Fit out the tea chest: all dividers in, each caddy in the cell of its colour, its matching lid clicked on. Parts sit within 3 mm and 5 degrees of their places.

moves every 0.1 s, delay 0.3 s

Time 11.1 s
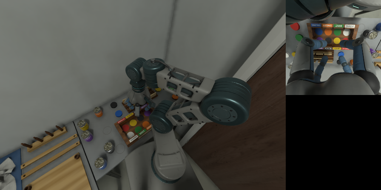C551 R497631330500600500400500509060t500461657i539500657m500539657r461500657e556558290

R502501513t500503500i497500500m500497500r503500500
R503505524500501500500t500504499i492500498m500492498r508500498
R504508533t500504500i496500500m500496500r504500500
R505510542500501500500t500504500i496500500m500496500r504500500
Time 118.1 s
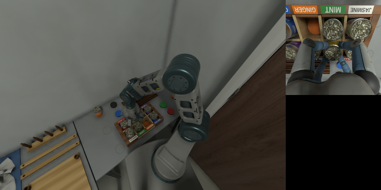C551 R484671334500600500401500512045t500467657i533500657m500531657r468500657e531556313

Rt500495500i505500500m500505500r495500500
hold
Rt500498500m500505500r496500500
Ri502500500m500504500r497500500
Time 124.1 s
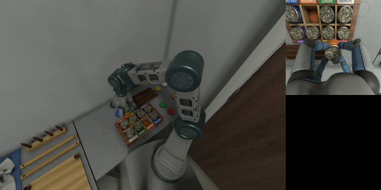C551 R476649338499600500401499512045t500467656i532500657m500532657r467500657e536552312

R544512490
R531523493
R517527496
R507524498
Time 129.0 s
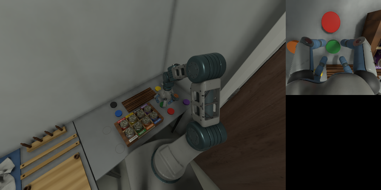C551 R541678376500600500401500512066t500458658i543500658m500543657r457500658e556561328

R500516500
R500515500501500500500t500505500i495500500m500495500r505500500
R500511500
R500506499t500505500i495500500m500495500r505500500
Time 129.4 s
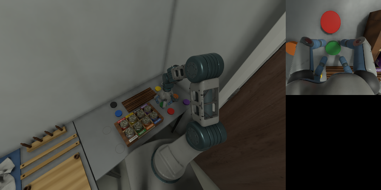C551 R541681376500600499401500512066t500458658i543500658m500543657r457500658e556562329

R500502500t500505500i495500500m500495500r505500500
Rt500505500i495500500m500495500r505500500
Rt500505500i495500500m500495500r505500500
Rt500501500i495500500m500501500r501500500
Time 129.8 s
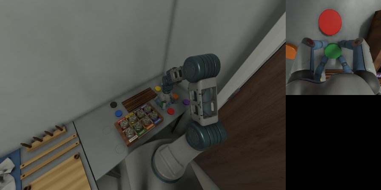C551 R541685376500600500401500512056t500463658i538500657m500538657r462500658e555564332

Rt500505498i492500497m500492497r508500497
Rt500515494i478500491m500478491r523500491
Rt500523489i466500483m500465483r535500482
R500496500t500525488i464500481m500463480r537500480
R499488499t500524489m500463481
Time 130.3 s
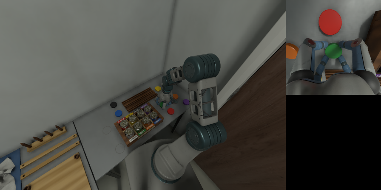C551 R541685376500600500401500512052t500465658i535500658m500536658r465500658e555564332

R497477497t500523490r536500481
R492466492
R485460484501499501500
R477461475501499502500
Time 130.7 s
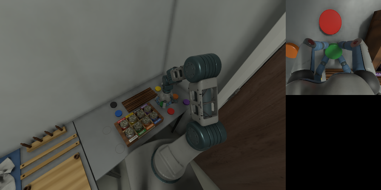C551 R541683376500600500401500512047t500468656i533500657m500534657r467500657e555563331

R471467468501500502500
R466474464501500501500
R464481462502500502500
R463486460502500502500
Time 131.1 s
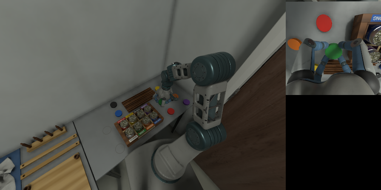C551 R536668369499600502401498512047t500468656i533500657m500534657r467500657e557555318

R462490459502500502500
R461492459501500502500
R461493459501500502500
R462493459502500502500e500499491
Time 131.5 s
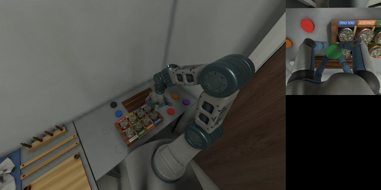C551 R521659353496600506401496512047t500468656i533500657m500534657r467500657e558550304

R463494461502500502500
R466495463501500502500
R472500471501499502500
R481505481
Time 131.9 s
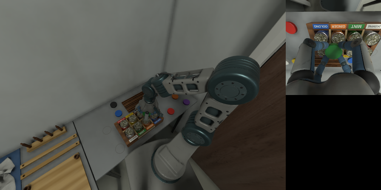C551 R506656336494599509401493512047t500468656i533500657m500534657r467500657e559549298

R490507489500500501500
R496506496
R499504499
R500502500
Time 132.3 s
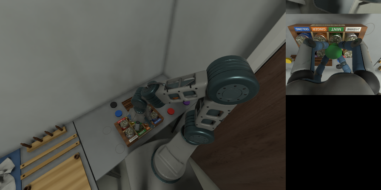C551 R495656323492599511401491511047t500468656i533500657m500534657r467500657e556549299

hold
hold
hold
R503510497500500501500
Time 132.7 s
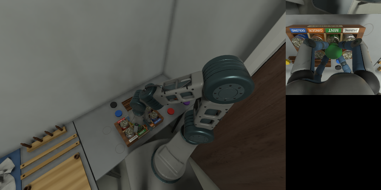C551 R493658322492599511401490512047t500468656i533500657m500534657r467500657e554549300

R505520495500499502500
R505519496
R502512499
R499506502
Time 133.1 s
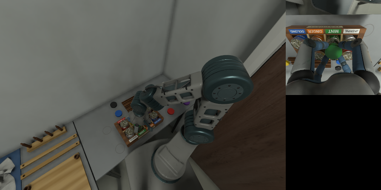C551 R494661321491599511401489512047t500468656i533500657m500534657r467500657e554549300

R496503504
R497502504496500497500i465501482r536501481
R498503503492500494500i465501482r536501481
R499504502492500494500i465501482r536501481
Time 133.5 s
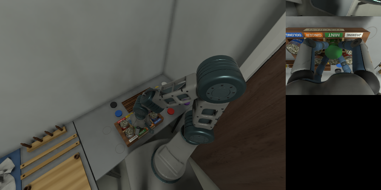C551 R495665321490599511401488511047t500468656i533500657m500534657r467500657e551550300

R499505501494500495500i465501482r536501481
R500507500t500522491i465501482r536501481
R500508500i465501482r536501481
R500508500i465502482r536502481
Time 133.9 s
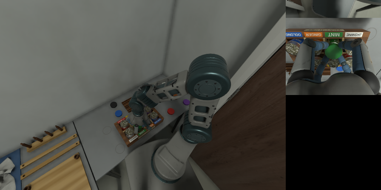C551 R494667322497600502401497512047t500468656i533500657m500534657r467500657e545551304

R501510500i465502482r536502481
R500510500i465502482r536502481
R500510500t500523489
R501506500
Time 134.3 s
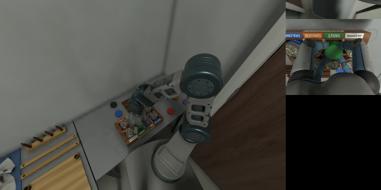C551 R494669322498600501401498511047t500468656i533500656m500534657r467500657e542552306

R501500500
R501494499
R501488498
R500487499
R500491500
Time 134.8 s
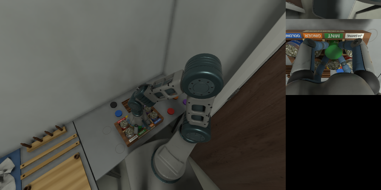C551 R494668322498600500401498511047t500468656i533500656m500534657r467500657e543551305

hold
R500498500
hold
hold
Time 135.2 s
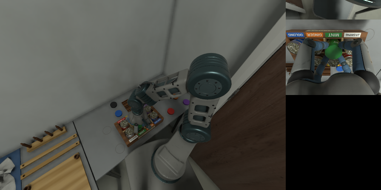C551 R494664322498600501401498511047t500468656i533500656m500534657r467500657e546550304

hold
R500506500
R500512500
R500512500
R500508500t500518493i473500488m500472487r528500487
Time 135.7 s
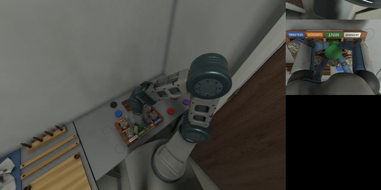C551 R494664322498600501401498511047t500468656i533500656m500534657r467500657e546550304

Rt500506498i490500497m500490497r510500497
Rt500499500i501500500m500501500r499500500
Rt500497500i503500500m500503500r497500500
R500500500t500496500i505500500m500505500r495500500
